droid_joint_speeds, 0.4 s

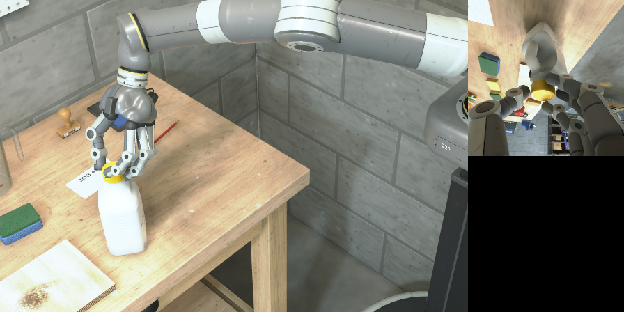R joints 31 65 -49 70 54 86 136, 564 -537 202, 47 13 -87, -27 96 0, 49, tips 0 -43 176, 30 7 173, 0 29 175, -30 2 173. Torso joints 936. Camera 1116 443 1168, -50 -56 -66, -72 70 -5

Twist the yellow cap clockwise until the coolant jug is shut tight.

[-0.02, -0.05, -0.02, 0.02, -0.04, 0.02, 0.01, 0.58, 0.000, -0.017, 0.001, 0.000, 0.084, 0.009, 0.000, 0.025, 0.005, 0.000, 0.069, 0.008, 0.001]
